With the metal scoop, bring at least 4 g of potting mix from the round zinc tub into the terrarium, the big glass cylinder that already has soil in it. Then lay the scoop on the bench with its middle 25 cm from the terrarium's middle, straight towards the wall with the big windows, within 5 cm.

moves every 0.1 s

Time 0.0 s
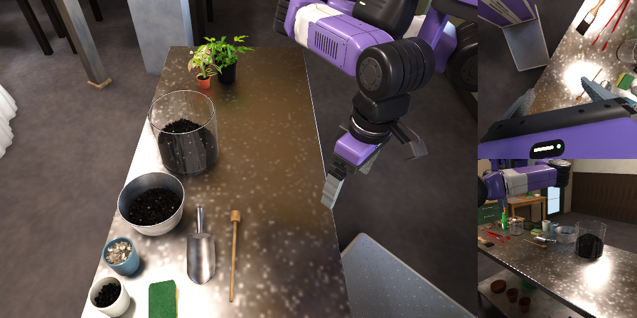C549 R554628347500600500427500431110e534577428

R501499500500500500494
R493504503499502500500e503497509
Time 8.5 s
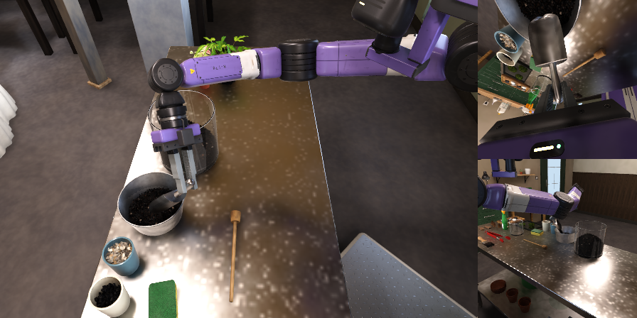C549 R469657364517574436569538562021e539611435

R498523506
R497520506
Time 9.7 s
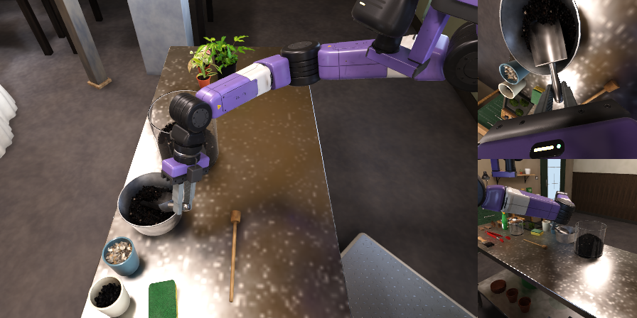C549 R463678363484591463569537562021e542617439

R499512489512507511500
R498509489512507511500
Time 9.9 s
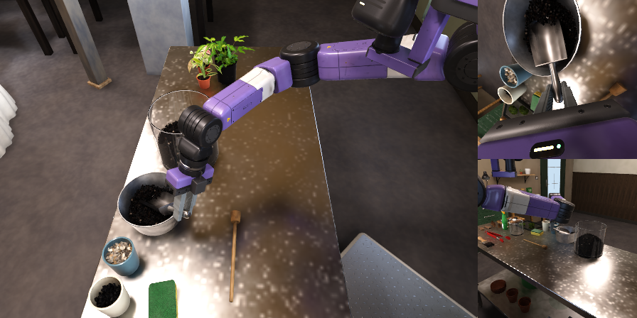C549 R462682360473593474570537561021e542616438

R497506489513507511500
R497503489513506511500
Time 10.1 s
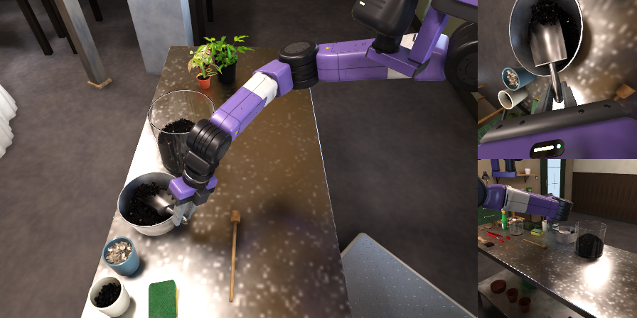C549 R461683358464592485569537562021e540615435

R497499489512506510500
R496493489512506510500
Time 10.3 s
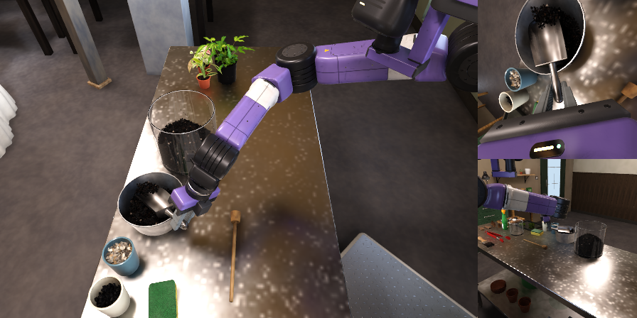C549 R460683355457590495570537562021e538614431

R496486489513507511500
R498480488513507512500
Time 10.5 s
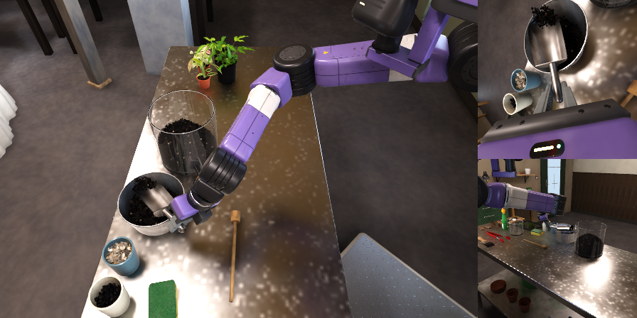C549 R459680353449586506570537561021e536612424

R503475483511506511500
R508474479510505509500
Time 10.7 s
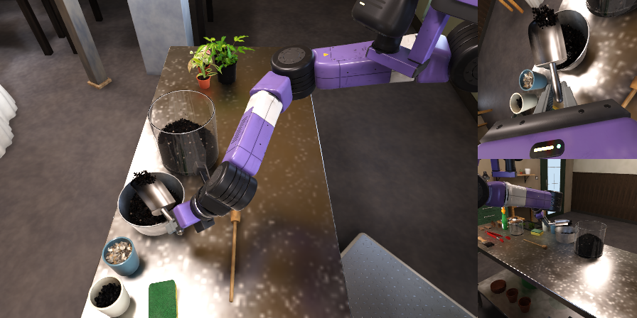C549 R460675349443581515570537561021e534609418

R512479478508504506500
R513485482505502504500
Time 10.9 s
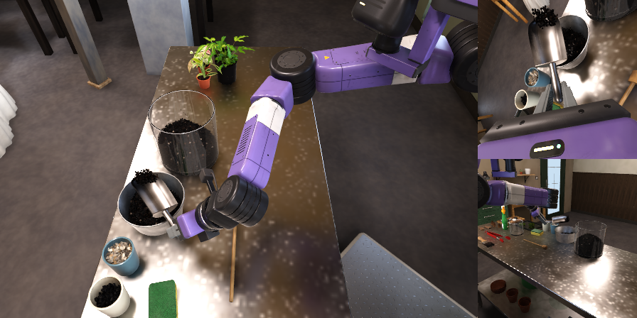C549 R462671344441578521570537561021e532607411

R509492490
hold
